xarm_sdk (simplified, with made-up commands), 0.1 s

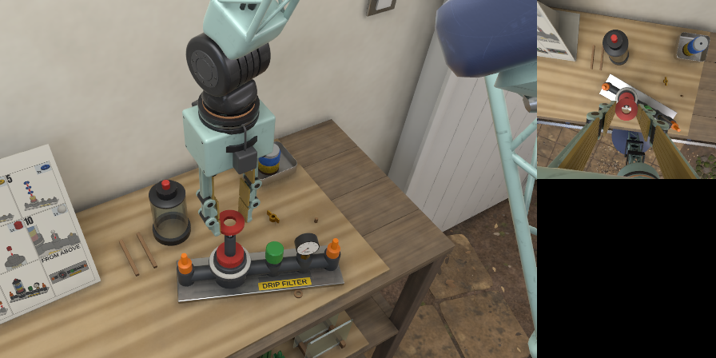R 571 154 1059, 0 0 -100, 0 -100 0, 51. Base. Camera 42 433 1805, 56 -38 -73, -51 -86 5
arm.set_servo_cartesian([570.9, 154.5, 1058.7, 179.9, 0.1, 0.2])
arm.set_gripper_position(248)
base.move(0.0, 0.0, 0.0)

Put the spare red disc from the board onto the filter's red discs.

arm.set_servo_cartesian([571.1, 154.3, 1058.4, 180.0, -0.1, 0.1])
arm.set_gripper_position(201)
base.move(0.0, -0.1, 0.0)
